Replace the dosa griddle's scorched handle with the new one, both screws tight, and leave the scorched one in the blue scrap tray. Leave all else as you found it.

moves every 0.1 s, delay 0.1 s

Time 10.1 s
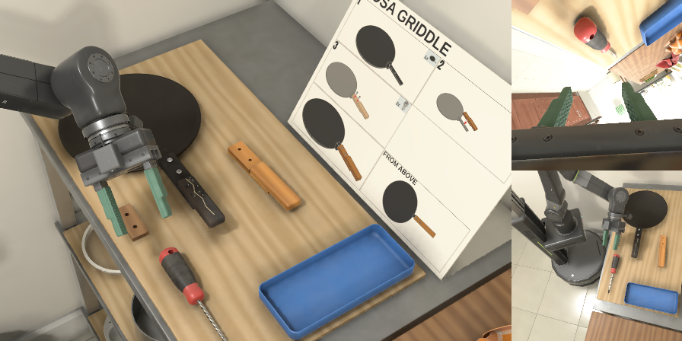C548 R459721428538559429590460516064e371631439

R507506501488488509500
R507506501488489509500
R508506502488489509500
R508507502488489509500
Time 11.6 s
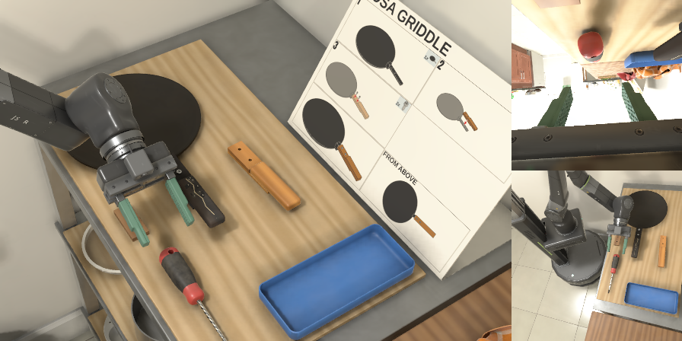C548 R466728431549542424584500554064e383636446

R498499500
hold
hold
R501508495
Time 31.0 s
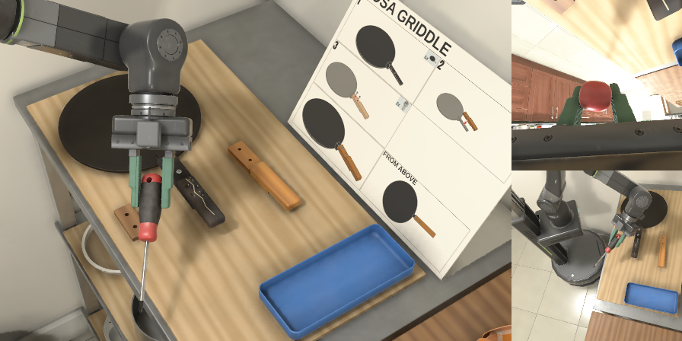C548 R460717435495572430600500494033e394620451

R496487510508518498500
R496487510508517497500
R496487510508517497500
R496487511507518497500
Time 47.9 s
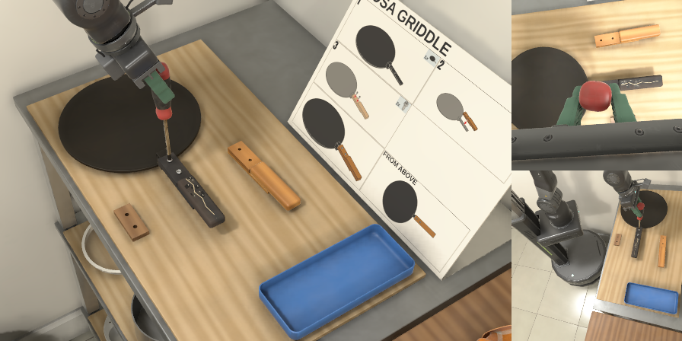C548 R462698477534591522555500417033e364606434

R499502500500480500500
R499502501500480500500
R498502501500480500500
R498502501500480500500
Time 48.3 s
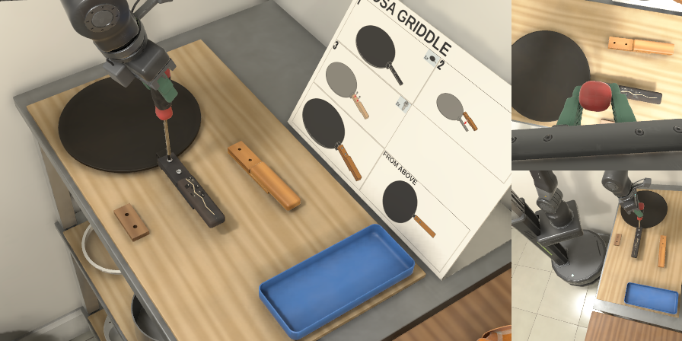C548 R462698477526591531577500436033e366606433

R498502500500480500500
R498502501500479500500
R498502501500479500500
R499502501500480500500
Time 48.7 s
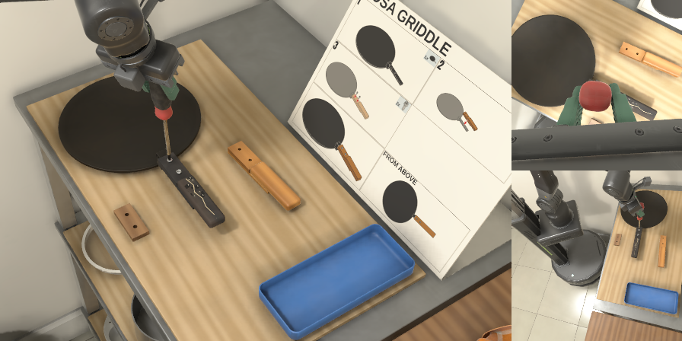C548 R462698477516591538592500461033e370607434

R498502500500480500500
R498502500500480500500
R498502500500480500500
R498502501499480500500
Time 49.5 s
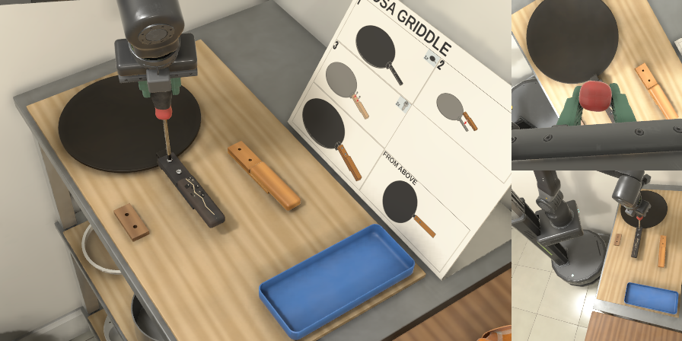C548 R461698477493591540598500518033e380611436

hold
R499502500
R499501500
R499495500
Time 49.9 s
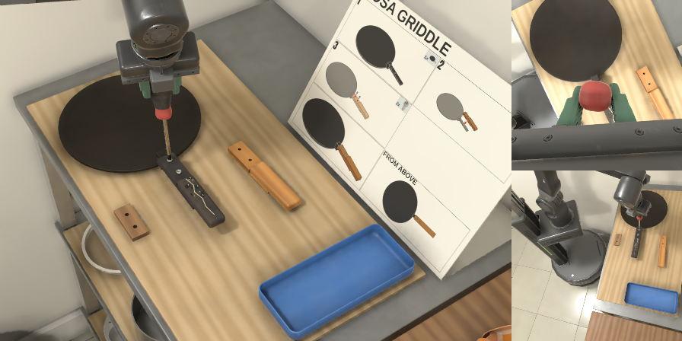C548 R461698477491591540598500522033e381611436

R499489499499499500500
R499482494495499499500
R499481487491498498500
R500487481487497497500
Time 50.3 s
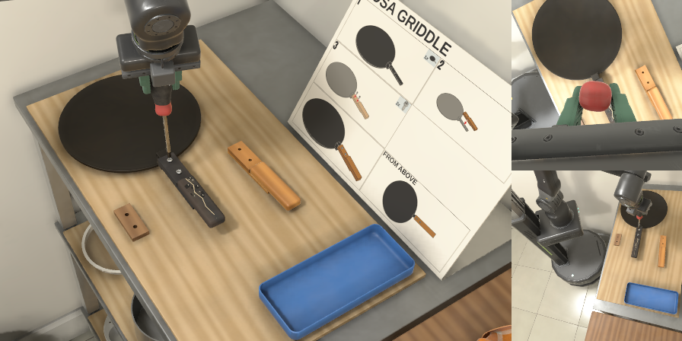C548 R462693476492593535597500523033e379610436

R501495477484496496500
R501501476482496495500
R501504475482496495500
R502506475482496495500
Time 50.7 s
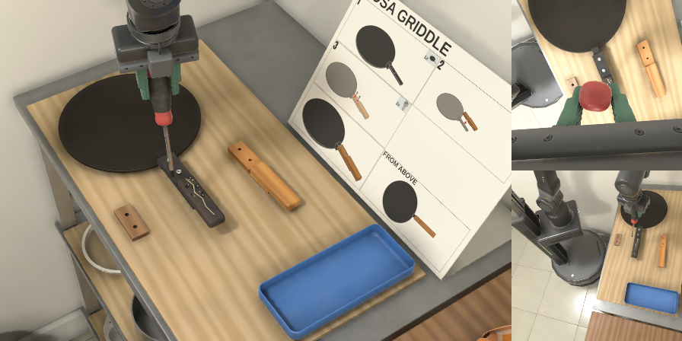C548 R462691467495599516596500528033e378610437

R502507475482496495500
R502509475483496494500
R501511475483496494500
R501513475483496493500
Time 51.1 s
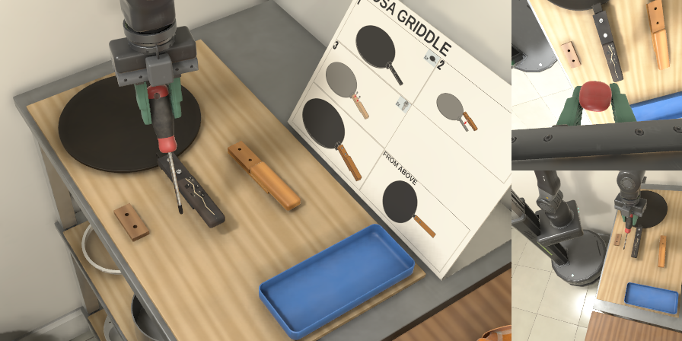C548 R464695457503599490594500533033e377610438

R502515476483495493500
R502517476483495493500
R503519476483496493500
R502522476483496493500
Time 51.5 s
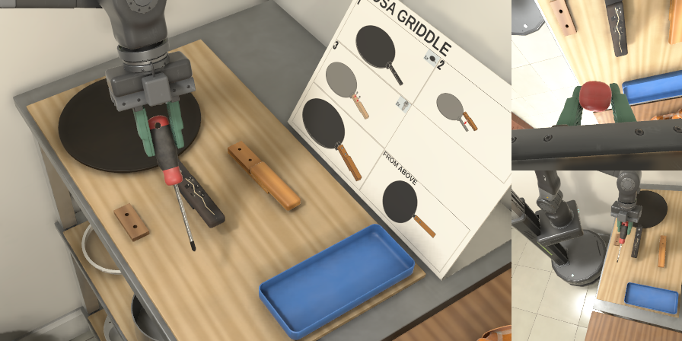C548 R466702445516592464591500540033e377610440

R502524476483496492500
R502525476483496492500
R503526476484496492500
R503527477484496492500
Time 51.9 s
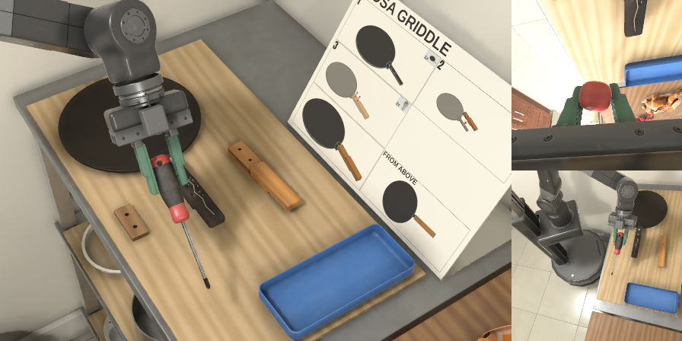C548 R467711436527580446589500545033e381612442

R502529478484496491500
R502533479484496491500
R502537481485496491500
R501538487488496493500
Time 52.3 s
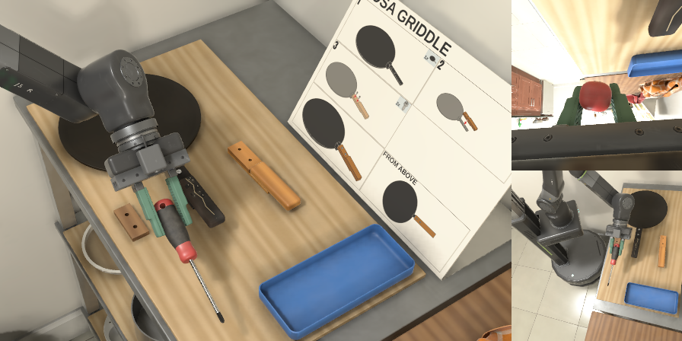C548 R469726426541559430586500551033e397621448

R500535494492497495500
R499527497495499497500
R499520499497499498500
R499513500498499498500
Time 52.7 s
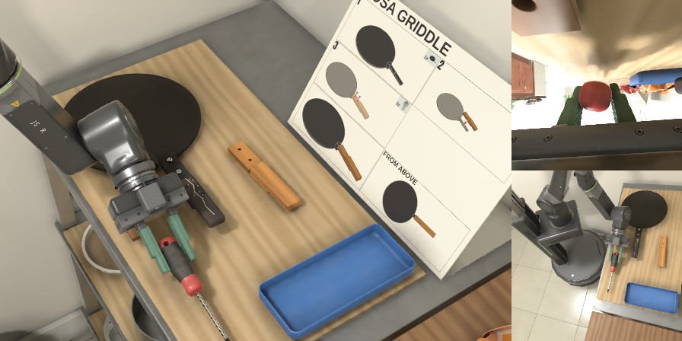C548 R470739423547548426584500554033e407628452

R499508500499500499517
R499504499
hold
hold
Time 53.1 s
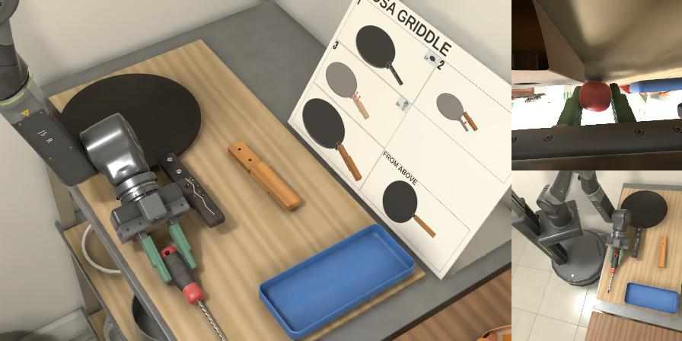C548 R470743423548546425584500554033e411632453

hold
hold
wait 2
R497491502502502501500
R496482504504504502500
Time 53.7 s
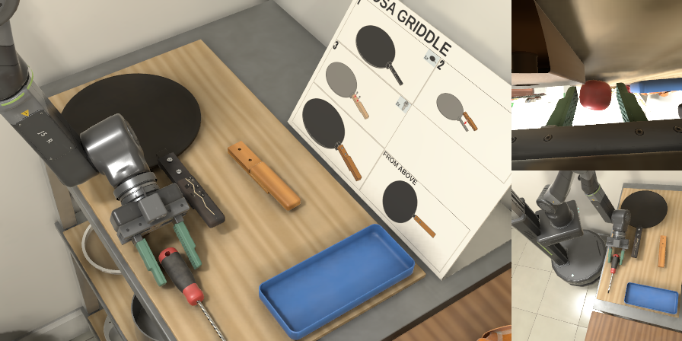C548 R470743423548546425584500554050e411632453

R495475507507506503500
R494473510509509505500
R495477516511511506500
R496483520513511506464
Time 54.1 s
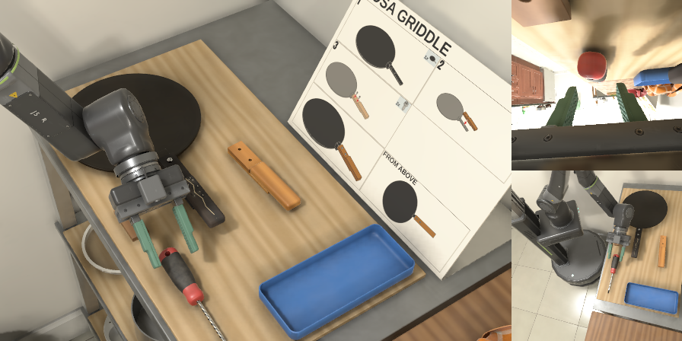C548 R468733426536557426590500544050e399623452

R497488522514511505500
R497490522514512504500
R498492523513512504500
R498493523514511504500
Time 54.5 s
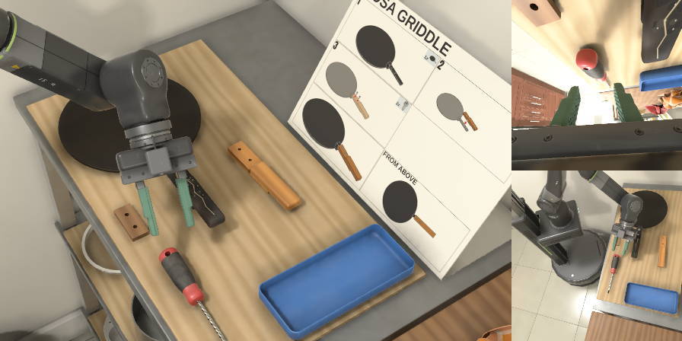C548 R467729435522572434595500531033e395621452

R498494523514511503500
R498494523514512502500
R498496523514512502500
R498498522515511502500
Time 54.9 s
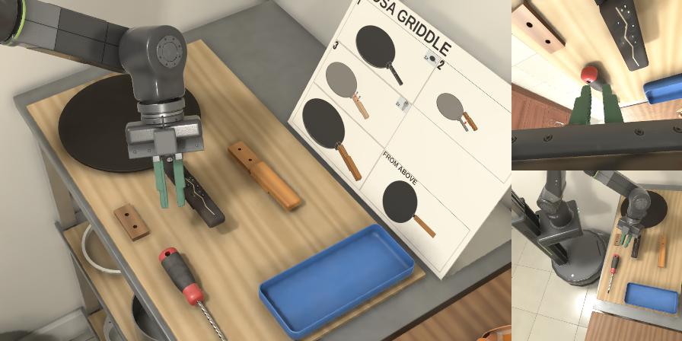C548 R467726445508585447599500514014e394620451

R498499522515511501500
R498500522514511500500
R498501522514511499500
R498501522515512498500
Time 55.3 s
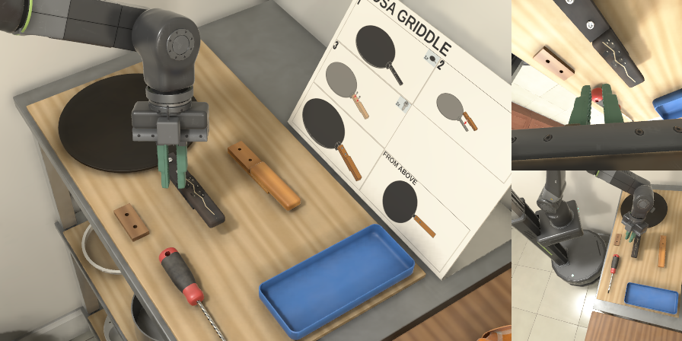C548 R466726454499594466600500498014e394620451

R498500522515512498500
R499500522514511498500
R500502522514511497500
R500504520513511496500
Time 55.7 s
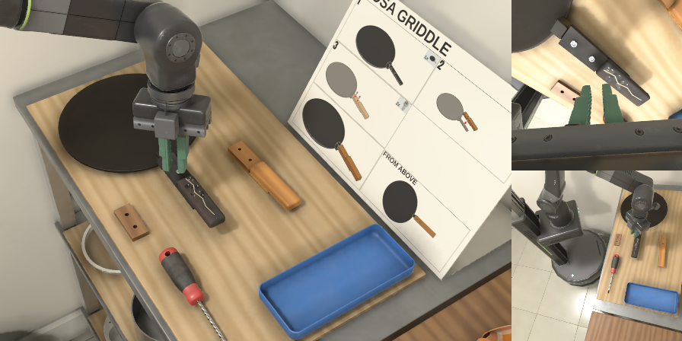C548 R466727464497599486598500481014e393619449

R499507513509507498500
R499509506504506499500
R499506502501520499500
R498502501501537499500
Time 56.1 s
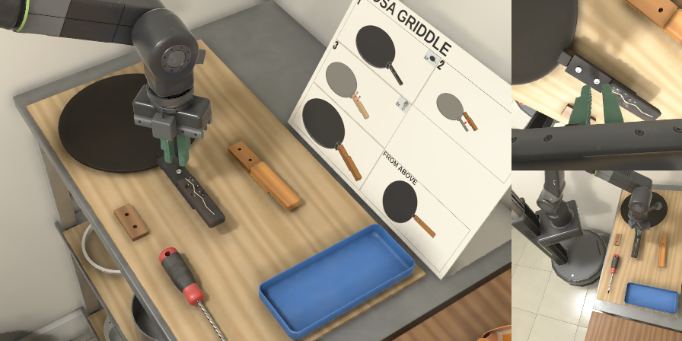C548 R466730470499600500595500469014e393619449

R498499500501546500500
R499499499500548500500
R499499499500547500500
R499499500500547500500
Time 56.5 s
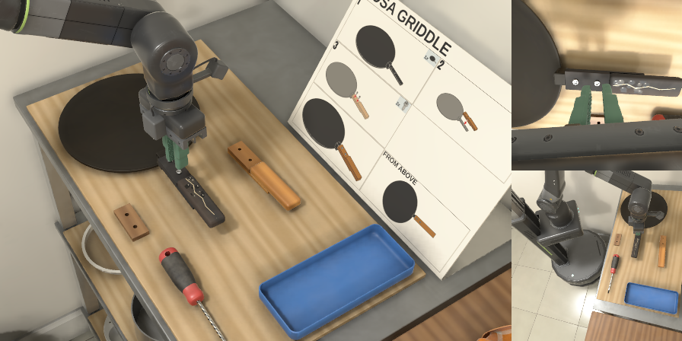C548 R466730470500600500560500420014e393619449

R499499500500548500500
R499500500500548500500
R498499500500547500500
R498499499500544500500
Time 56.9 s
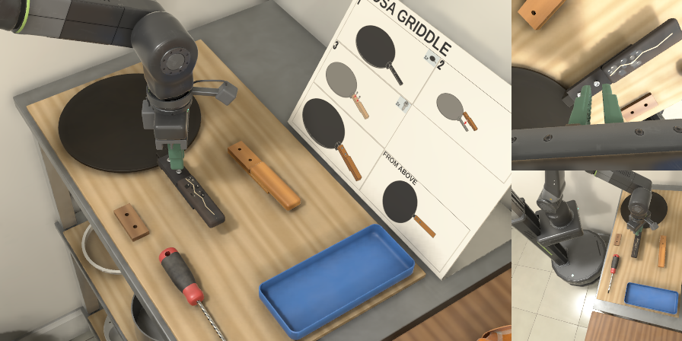C548 R466731470500600500494500400014e393619449

R499499499500528500500
hold
R499499500500502500500
hold
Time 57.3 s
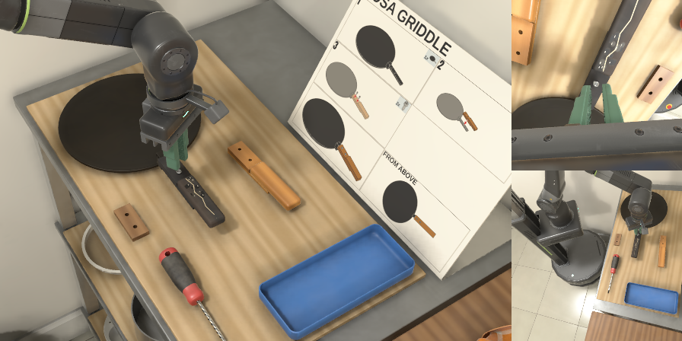C548 R466731470500600500454500411014e393619449

hold
hold
R499500500
R499505500
R499509500
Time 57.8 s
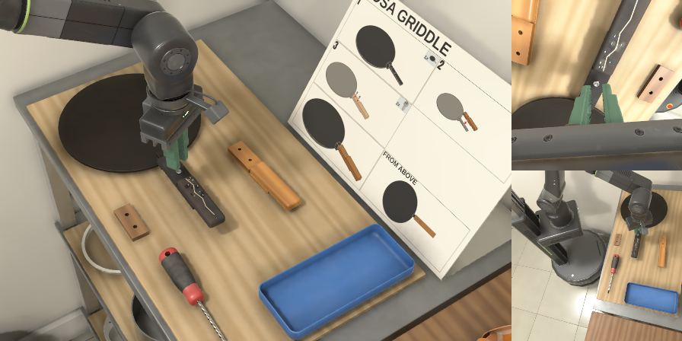C548 R466731470500600500453500412014e393619449

R498511500
R498510500
R499508500
R499506500
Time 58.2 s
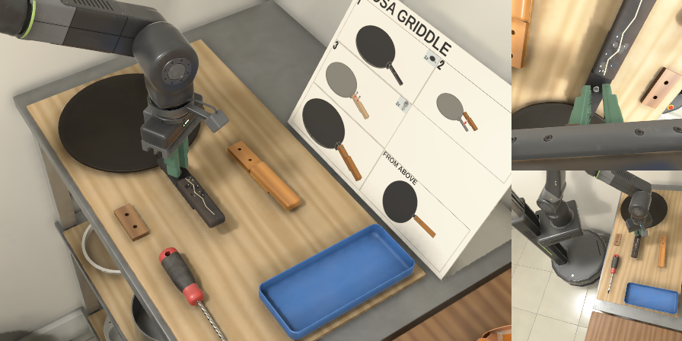C548 R466736470500600500453500412014e395620450

hold
hold
R499499500500500500486
hold
hold
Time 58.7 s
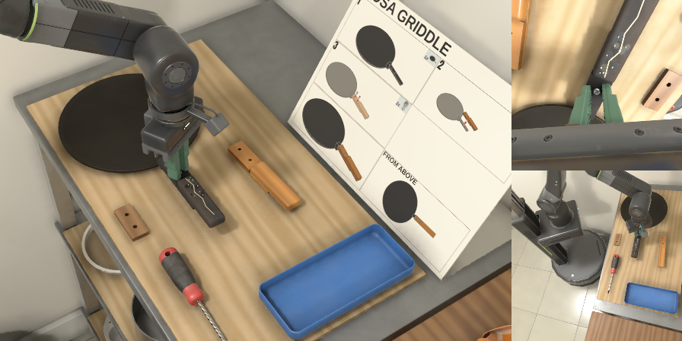C548 R466737470500600500453500412014e396621450

hold
hold
hold
R499499500500496500500
R499499500501478500500
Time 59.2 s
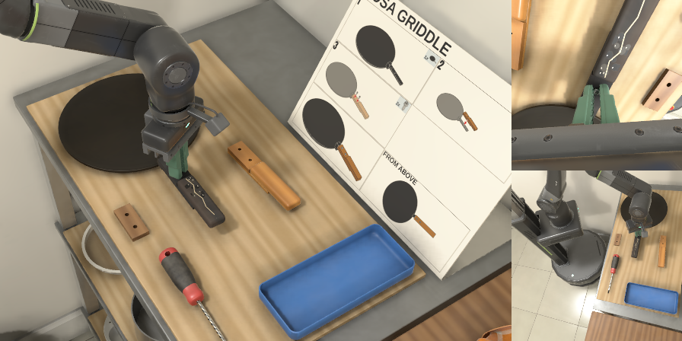C548 R466737470499600500454500411008e396621450

R499499500501459500500
R499499500500449499500
R499499500500447499500
R499499500500447500500
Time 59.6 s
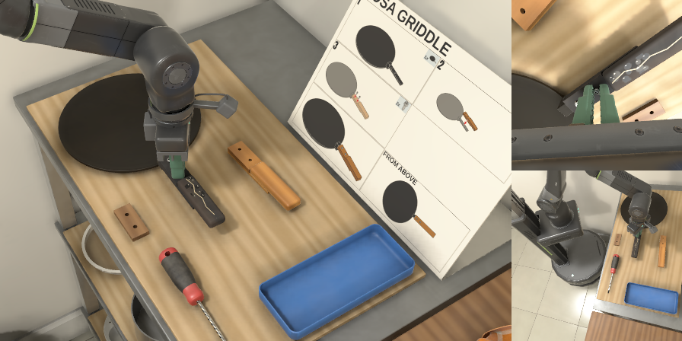C548 R466737470500600500512500401008e396621450

R499499500500447500500
R499499500500447500500
R499499500501447500500
R499499500501447500500
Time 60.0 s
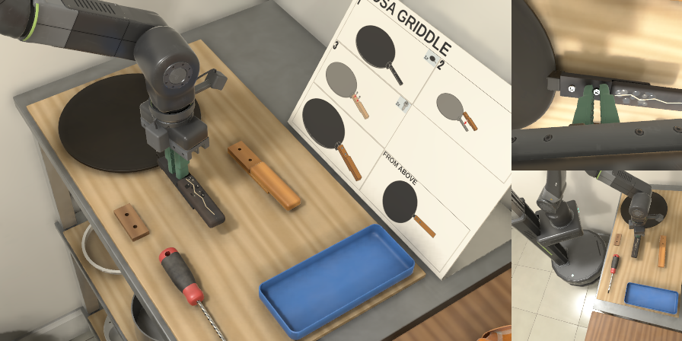C548 R466737470499600500578500438008e396621450

R499499501500450499500
R498499501500461499500
R498499501500474500510
R498499501501487500506
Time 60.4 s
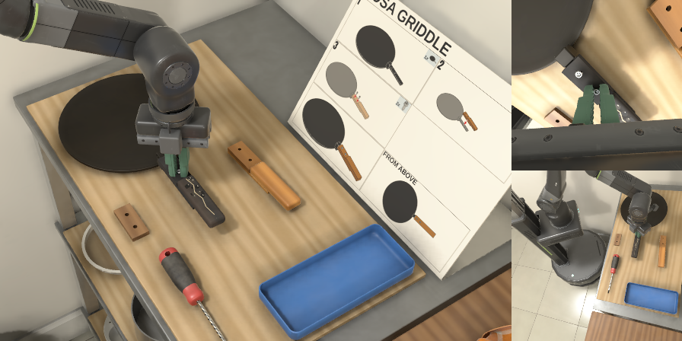C548 R466737470500600500600500500008e396621450

hold
hold
hold
R499495499
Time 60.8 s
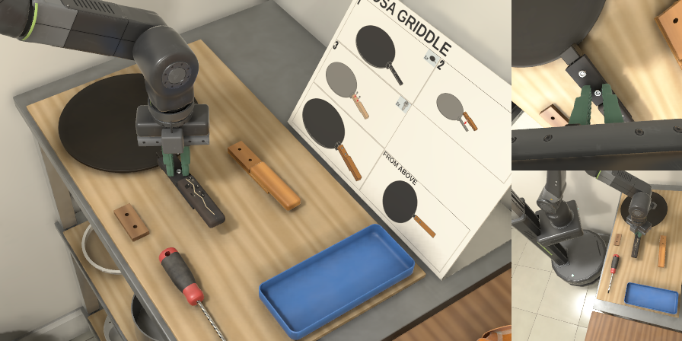C548 R466737471500600500600500504014e396621450

R499492499500504500500
R499493499500521500500
R499497500500539500500
R499499500500549500500
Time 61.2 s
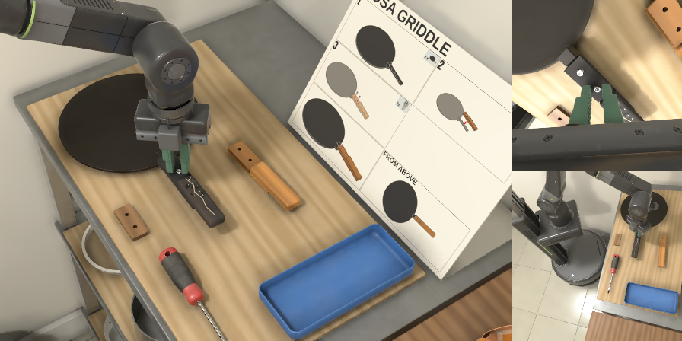C548 R466735470500600501599500483014e395620450

R499499500500551500500
R498499499500551500500
R498499499500551500500
R499499500500551500500
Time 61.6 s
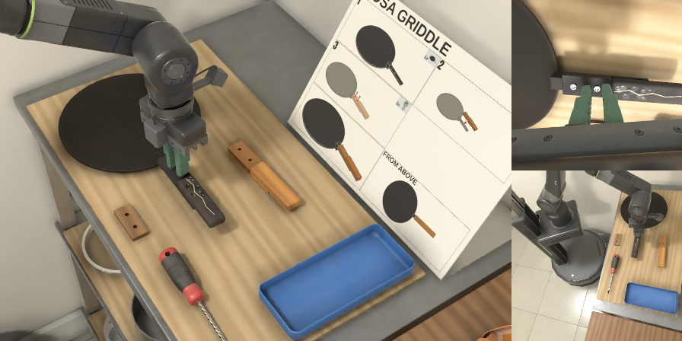C548 R466735470500600500561500421014e395620450

R499499500500550500500
R499500500500550500500
R499499500500551500500
R499499500500551500500
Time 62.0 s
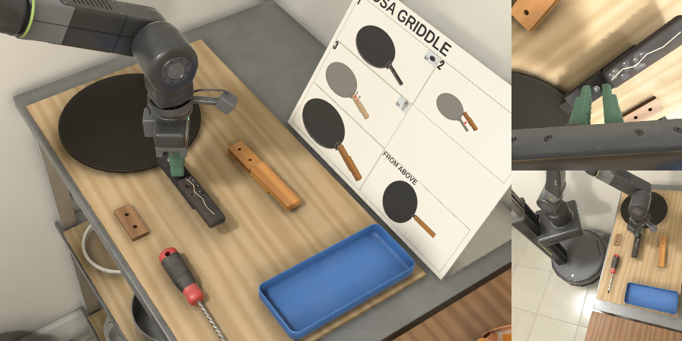C548 R466735470500600500491500400014e395620450

R498499500500551500500
R498499499500551500500
R499499499500551500500
R499499500500551500500
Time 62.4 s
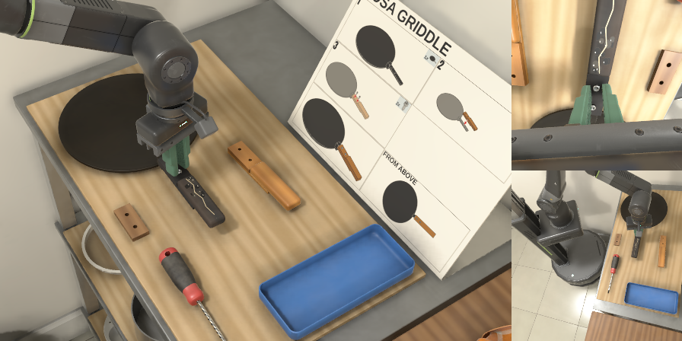C548 R466735470500600500420500440014e395620450

R499500500500548500500
R499502500500538500500
R499505499501525500500
R499505500500513500500
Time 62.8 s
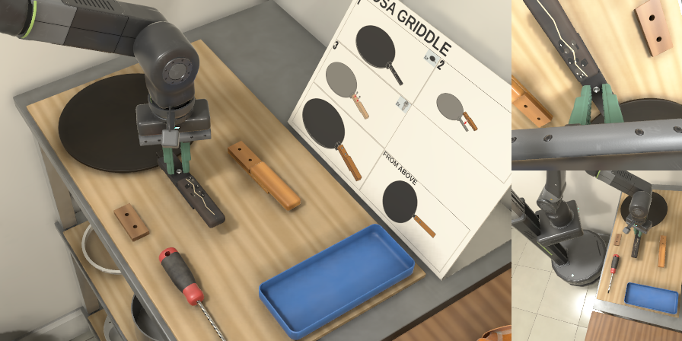C548 R466735470499600500401499489014e395620450

R498503500
hold
hold
R499499499501500499486
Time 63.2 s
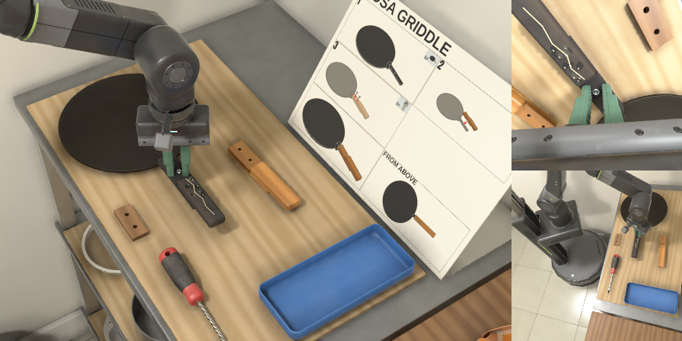C548 R466737471499600500400499496014e396621450

hold
R499499500500500500500
hold
R499499500500496500500
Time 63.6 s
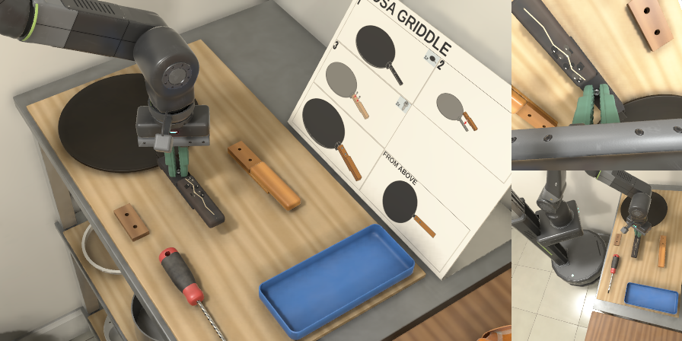C548 R466737470500600500400500497008e396621450

R499499500500477500500
R499499500500457500500
R499499500500447499500
R499499500500445499500
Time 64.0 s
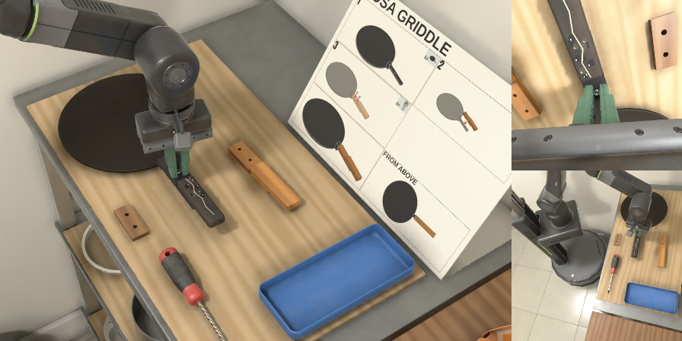C548 R466737470500600500415500447008e396621450

R499499500500445500500
R499499500500445500500
R499499500500445500500
R499499500500446500500
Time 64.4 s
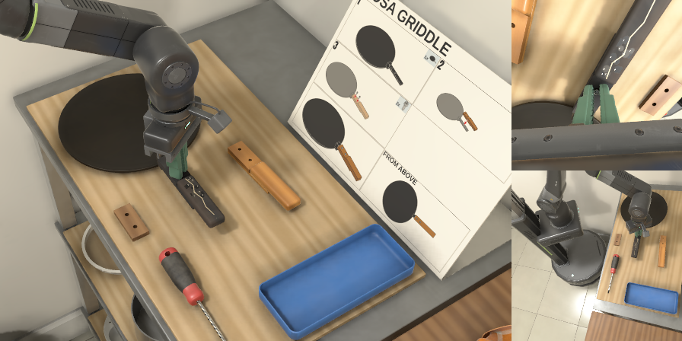C548 R466737470500600500480500402008e396621450

R499499500500446500500
R499499500500445500500
R499499500500445500500
R499499500500445500500
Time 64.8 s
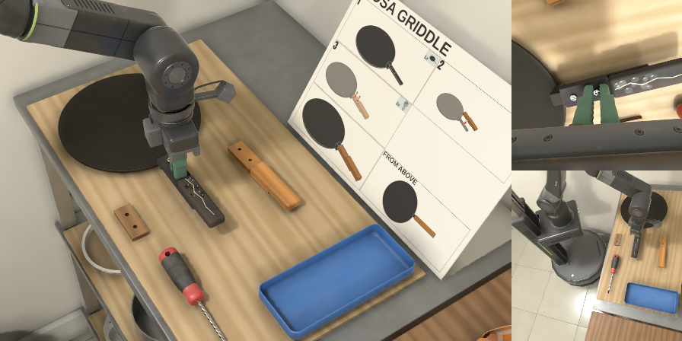C548 R466737470500600500548500412008e396621450

R499499500500445500500
R499499500500445500500
R499499500501445500500
R499499500501445500500
